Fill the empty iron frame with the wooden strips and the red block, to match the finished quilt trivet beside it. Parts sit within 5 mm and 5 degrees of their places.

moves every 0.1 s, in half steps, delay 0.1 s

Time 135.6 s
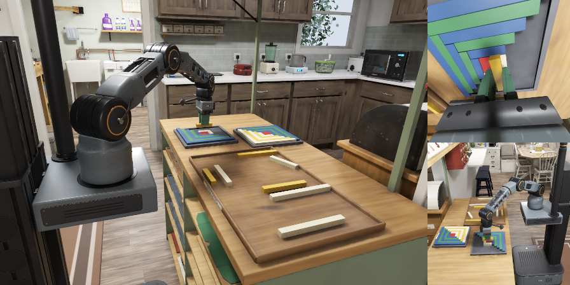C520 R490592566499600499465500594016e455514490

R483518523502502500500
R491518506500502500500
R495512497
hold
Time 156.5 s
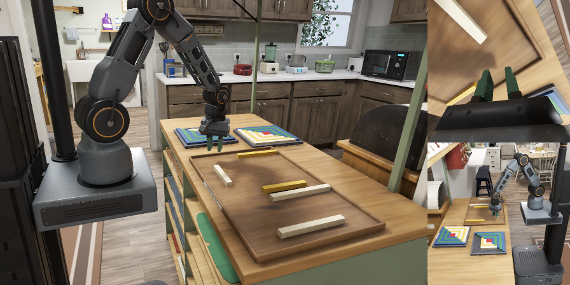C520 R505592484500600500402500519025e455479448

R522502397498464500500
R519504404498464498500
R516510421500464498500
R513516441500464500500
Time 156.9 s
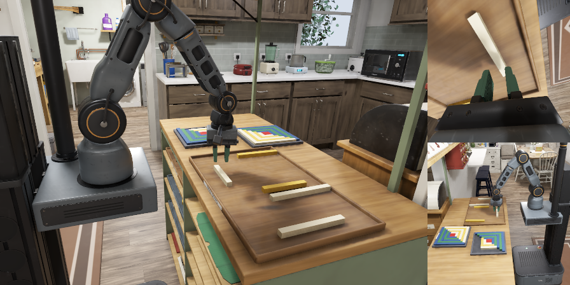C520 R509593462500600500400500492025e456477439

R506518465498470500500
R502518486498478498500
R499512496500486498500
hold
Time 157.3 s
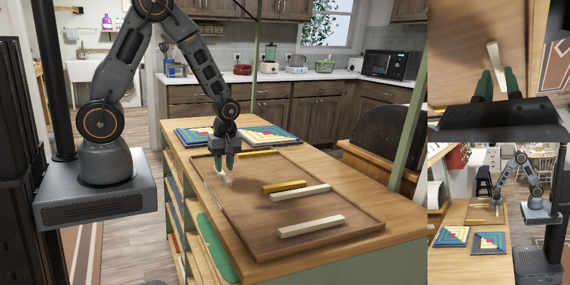C520 R511596453500600500405500470025e459478436

R498500500500500500500
hold
R498504500
R498518498
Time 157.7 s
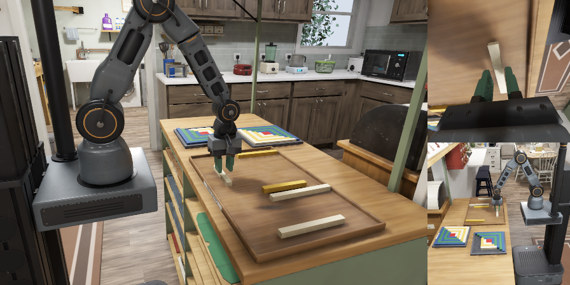C520 R511597454501600500405500467025e459478436

R498532498
R498528500
R498514500
hold
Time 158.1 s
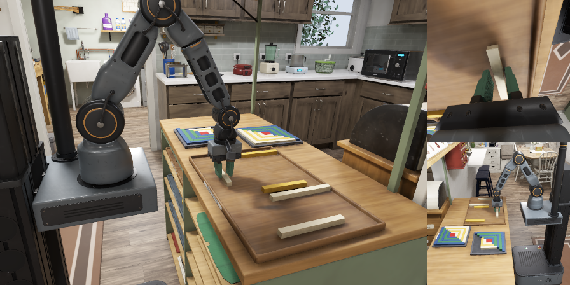C520 R512601454500600500405500468025e463480438

hold
R498500498500500500474
hold
hold
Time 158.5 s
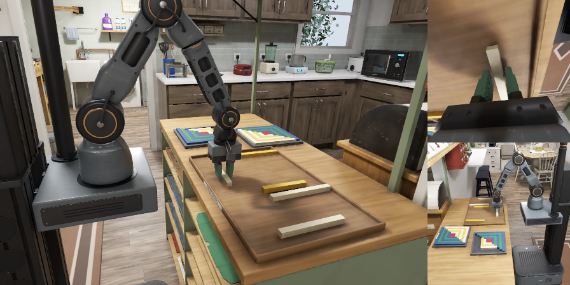C520 R511602454500600500405500468024e463480438

hold
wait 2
R498498500
R498482500
R497466507
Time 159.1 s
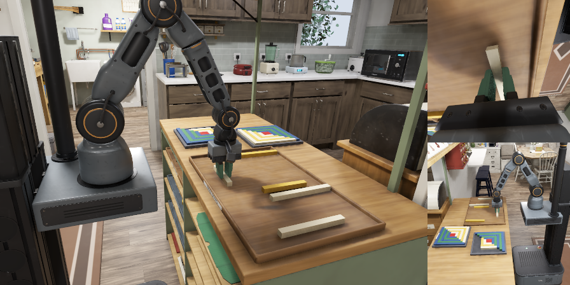C520 R512602454500600500405500468016e463480438

R495458529
R494462554
R494474578
R495484594
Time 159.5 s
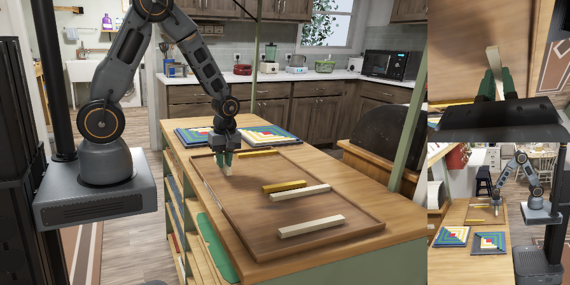C520 R511594460501600499405500468016e457477438

R494494600
R492498603
R492500603
R492502603
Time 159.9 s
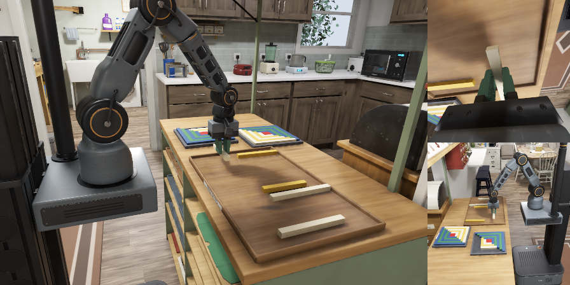C520 R511591481501600499405500468016e457479447

R492502603
R492502603
R494502602
R494502600
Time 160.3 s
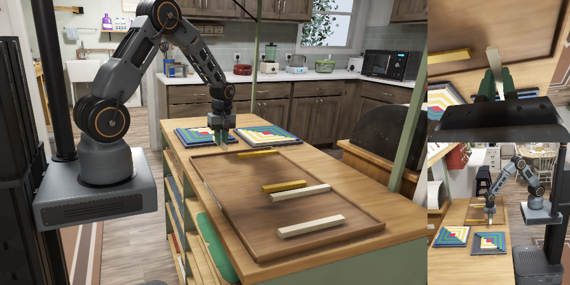C520 R510591504500600499405500468016e459485458

R494502600
R493502598502498500500
R493502598
R494502600
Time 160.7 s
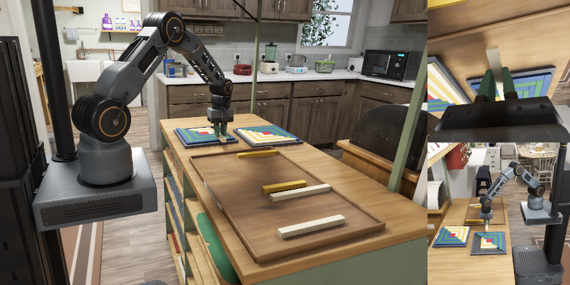C520 R509591526500600499406500467016e461493469

R492502601500500500500
R491502599
R492502592
R492504586
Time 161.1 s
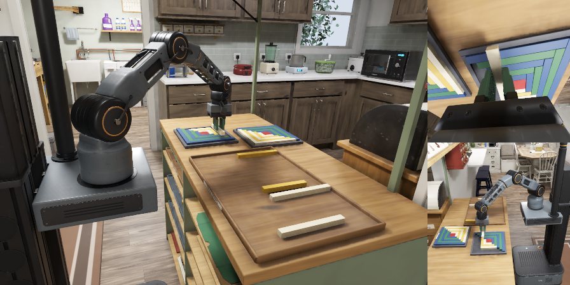C520 R508591548500600499406500467016e462506481

R493512570
R491518546
R493520519
R492518501
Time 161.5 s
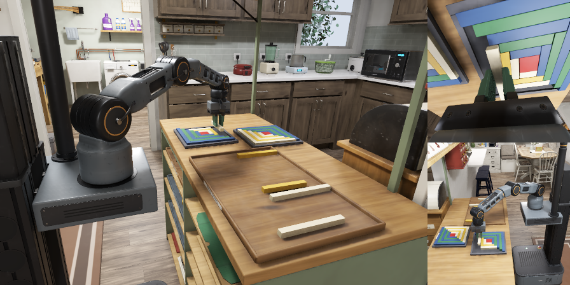C520 R508593564500600499406500467016e463525491

R493510493500500500500
hold
R494502491
hold
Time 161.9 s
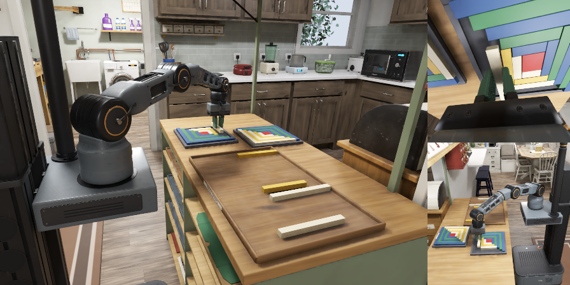C520 R507595566500600499406499467016e463529492

hold
hold
hold
R492500487
hold
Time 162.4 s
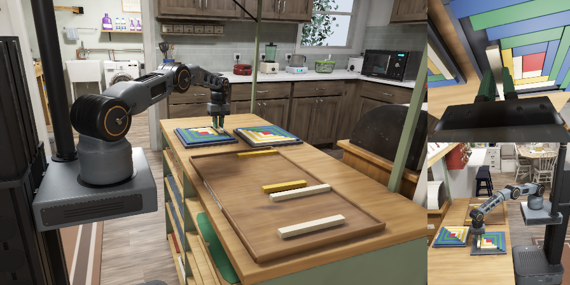C520 R508595566500600499406499467016e463530492

hold
hold
R494514491
R494526489
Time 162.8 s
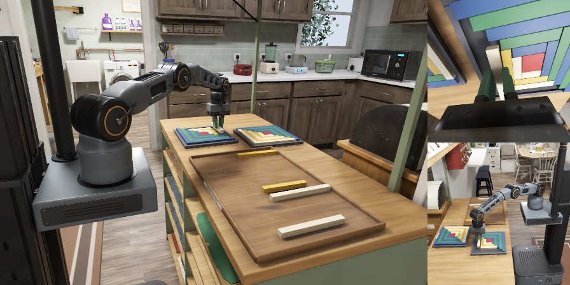C520 R508595565500600499406499467016e463529492

R492526485
R489516483502500498510
R490508485502500498506
R492504491500500500509
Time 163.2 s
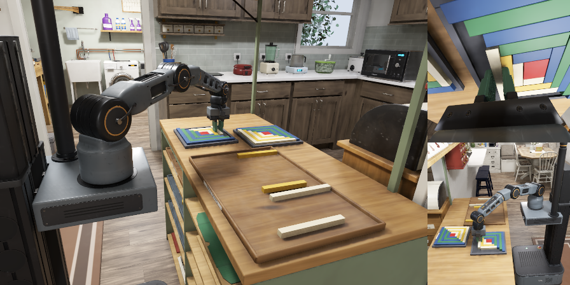C520 R507600564500600499406500467016e463528491

hold
hold
hold
R494498491
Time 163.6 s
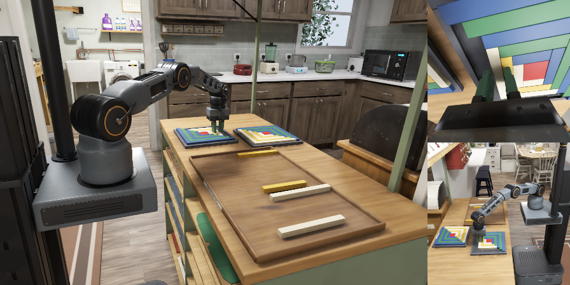C520 R507600564500600499406500467022e463528491

R499486482
R505472469
R515466443502512500500
R524470421500524500500
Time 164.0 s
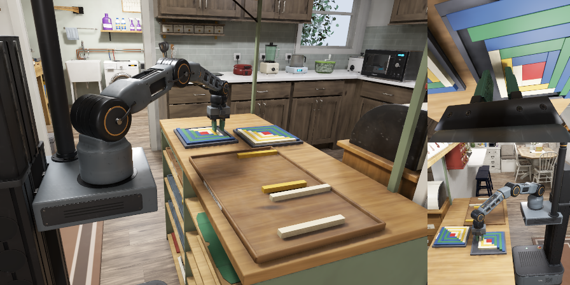C520 R508598561500600499406500467025e463523490

R532476406500532500500
R533486400500534500500
R534494395500534500500
R534498395500534500500
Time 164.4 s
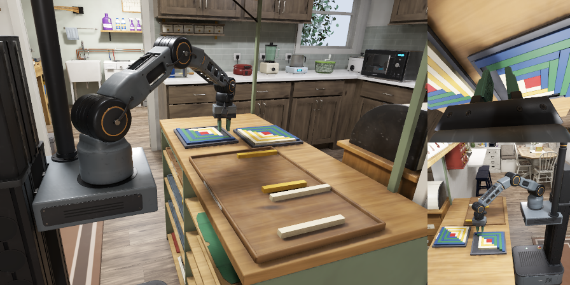C520 R515592543500600500401500487025e465506479

R532500398498534500500
R532500398498534498500
R534500397500534498500
R534500395500534500500
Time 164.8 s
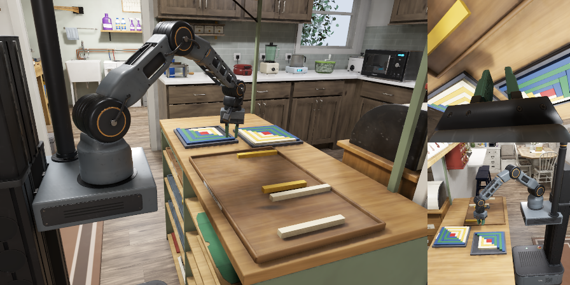C520 R522592521500600500401500513025e467497468

R534502395498534500500
R535502399498534500500
R535500399500534500500
R532500398500534500500
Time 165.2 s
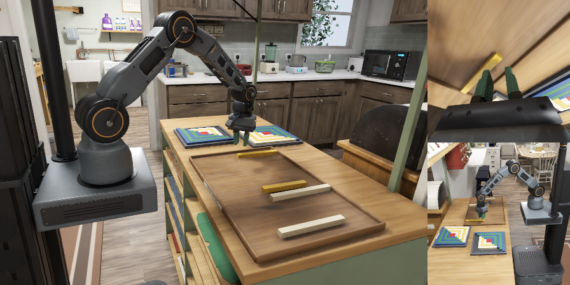C520 R530592499500600500407500538025e470492457

R532500398500534500500
R534500397498534500500
R535500399498532500500
R534500397500532498500
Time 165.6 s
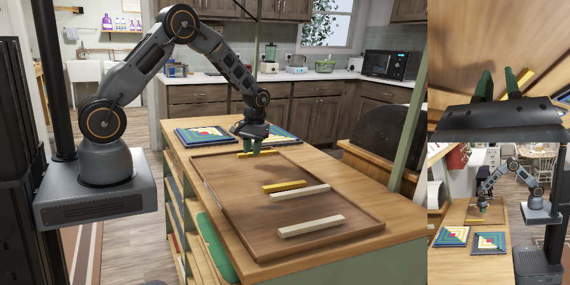C520 R538592477500600500420500560025e473489447

R532500398500534498500
R532502398500536500500
R531504404500534500500
R530506410498534500500
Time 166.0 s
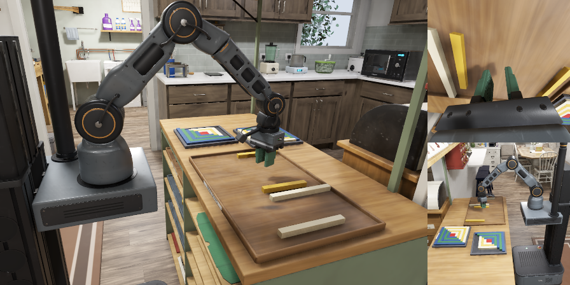C520 R545592455500600500438500578025e476489437

R525510425498532500500
R517516445500532500500
R509518468500528498500
R502516488500522498500
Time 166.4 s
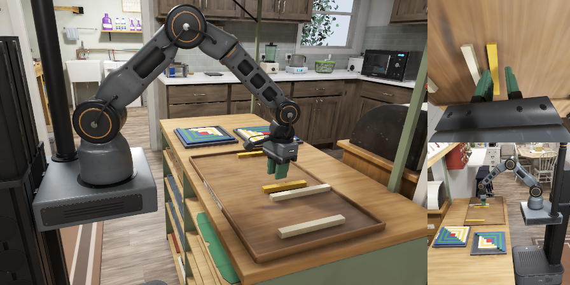C520 R551594439499600500459500591025e480492430

R497510496500512500500
R496504499500504500500
hold
hold
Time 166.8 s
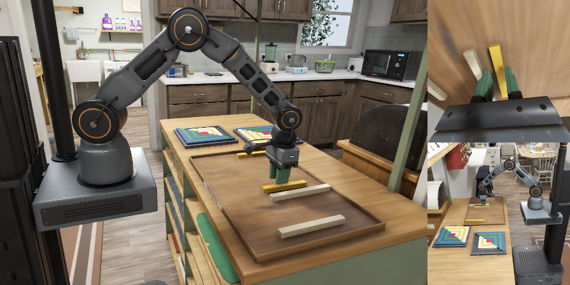C520 R552596437500600500469500595025e481493430

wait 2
R498500500
hold
R496502501
hold
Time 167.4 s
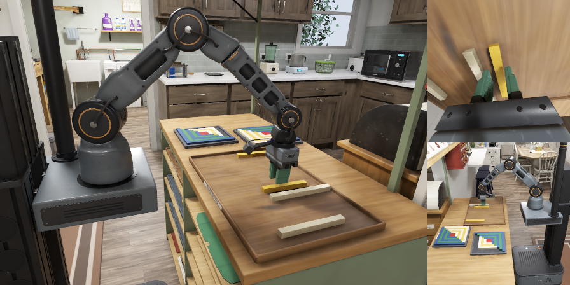C520 R552596437500600500469500595025e481493430

hold
hold
R498518498
R498534498
